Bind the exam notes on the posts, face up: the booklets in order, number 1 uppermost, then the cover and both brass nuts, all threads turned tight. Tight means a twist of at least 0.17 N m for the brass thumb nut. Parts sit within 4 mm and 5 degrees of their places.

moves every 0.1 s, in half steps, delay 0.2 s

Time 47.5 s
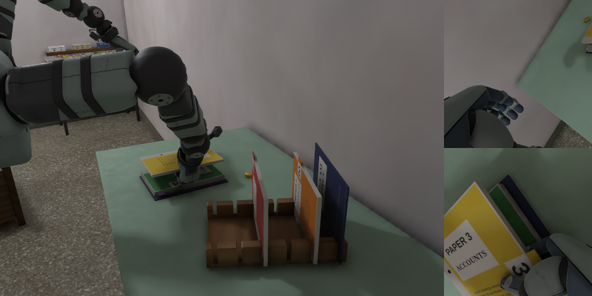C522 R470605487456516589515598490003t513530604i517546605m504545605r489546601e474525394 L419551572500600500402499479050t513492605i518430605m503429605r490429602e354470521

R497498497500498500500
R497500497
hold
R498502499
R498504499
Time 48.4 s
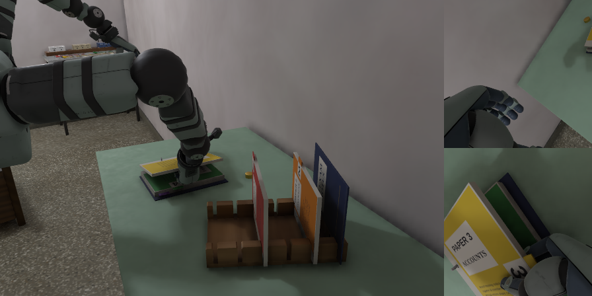C522 R470606487456516588515598490003t513530604i517546605m504545605r489545601e474526395 L419551572500600500402499479050t513492605i518430605m503429605r490429602e354470521

R499498498487502494500t500501500i500499500m500499500
R499498496483502493500t500499500i500501500m500501500r500501500
R499498498483502493500
R499498498483502493500t500499499i500500499m500501499r500502500
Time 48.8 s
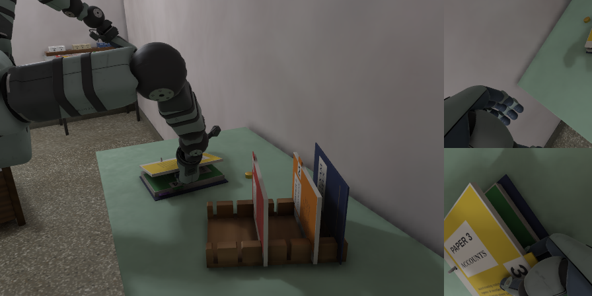C522 R470606487457525587518597482006t513529605i517548606m504547606r489546601e473522398 L419551572500600500402499479050t513492605i518430605m503429605r490429602e353470521

R501498496481502492500t500499500i500500499
R507500485479502492500t500495500i500504499m500504499r500505500
R513500470476500489500i500506499m500508499r500506500
R516504461473500486500i500506500m500508500r500507500
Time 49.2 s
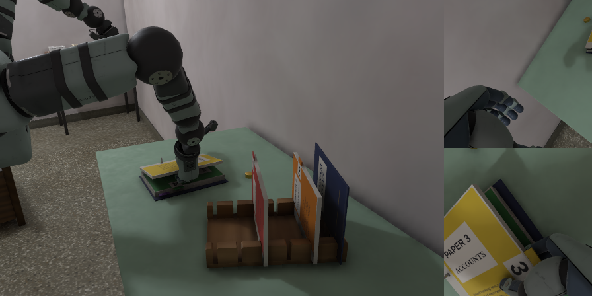C522 R470607486460537584523593470009t513528604i517550605m503549605r489548602e472518402 L419551572500600500402499479050t513492605i518430605m503429605r490429602e353470521

R516506459473500486500i500505500r500504500
R520504454474500488500m500500501
R523496451478500489500m500498500
R518466460487500494500i500498501
